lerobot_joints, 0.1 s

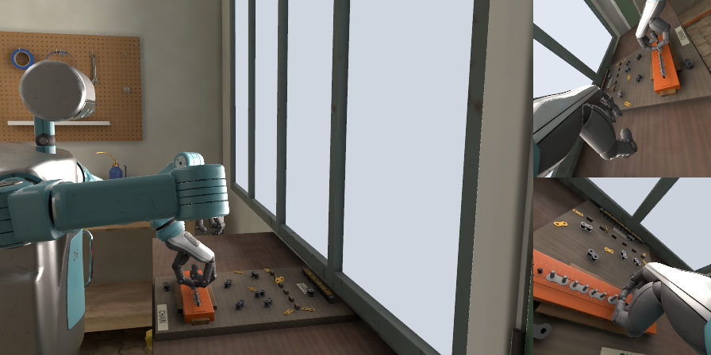R joints 108 13 -102 125 65 -98 131, 400 -26 48, -8 4 -100, 95 -30 -9, 0, tips 18 36 106, 19 51 108, 7 45 63. L joints 49 53 -19 119 81 -88 -10, 466 240 102, 0 0 -100, -57 82 0, 15, tips 17 -25 106, 17 -68 108, 6 -43 74. Torso joints 234. Base. Camera 310 -1067 445, 24 96 -13, 97 -24 1
{"right_j1.pos": 108.2, "right_j2.pos": 12.5, "right_j3.pos": -102.2, "right_j4.pos": 125.3, "right_j5.pos": 65.1, "right_j6.pos": -97.7, "right_j7.pos": 131.2, "right_grip.pos": 0, "right_thumb_x.pos": 17.5, "right_thumb_y.pos": 35.8, "right_thumb_z.pos": 105.9, "right_index_x.pos": 19.3, "right_index_y.pos": 51.4, "right_index_z.pos": 107.7, "right_middle_x.pos": 6.6, "right_middle_y.pos": 45.0, "right_middle_z.pos": 63.0, "left_j1.pos": 49.2, "left_j2.pos": 52.6, "left_j3.pos": -19.5, "left_j4.pos": 119.3, "left_j5.pos": 80.8, "left_j6.pos": -87.8, "left_j7.pos": -9.9, "left_grip.pos": 16, "left_thumb_x.pos": 17.2, "left_thumb_y.pos": -25.5, "left_thumb_z.pos": 106.1, "left_index_x.pos": 17.2, "left_index_y.pos": -67.9, "left_index_z.pos": 107.6, "left_middle_x.pos": 6.2, "left_middle_y.pos": -43.4, "left_middle_z.pos": 74.2, "t1.pos": 234.0, "forward.pos": 0.0, "left.pos": 0.0, "turn_left.pos": 0.0}

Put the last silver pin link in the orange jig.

{"right_j1.pos": 107.7, "right_j2.pos": 12.6, "right_j3.pos": -102.6, "right_j4.pos": 125.2, "right_j5.pos": 64.5, "right_j6.pos": -97.5, "right_j7.pos": 131.2, "right_grip.pos": 0, "right_thumb_x.pos": 18.2, "right_thumb_y.pos": 39.5, "right_thumb_z.pos": 104.4, "right_index_x.pos": 20.1, "right_index_y.pos": 47.4, "right_index_z.pos": 105.1, "right_middle_x.pos": 6.6, "right_middle_y.pos": 45.1, "right_middle_z.pos": 63.0, "left_j1.pos": 49.2, "left_j2.pos": 52.5, "left_j3.pos": -19.5, "left_j4.pos": 119.3, "left_j5.pos": 80.7, "left_j6.pos": -87.8, "left_j7.pos": -9.9, "left_grip.pos": 16, "left_thumb_x.pos": 17.2, "left_thumb_y.pos": -25.4, "left_thumb_z.pos": 106.1, "left_index_x.pos": 17.1, "left_index_y.pos": -68.1, "left_index_z.pos": 107.6, "left_middle_x.pos": 6.2, "left_middle_y.pos": -43.5, "left_middle_z.pos": 75.2, "t1.pos": 234.1, "forward.pos": 0.0, "left.pos": 0.0, "turn_left.pos": 0.0}
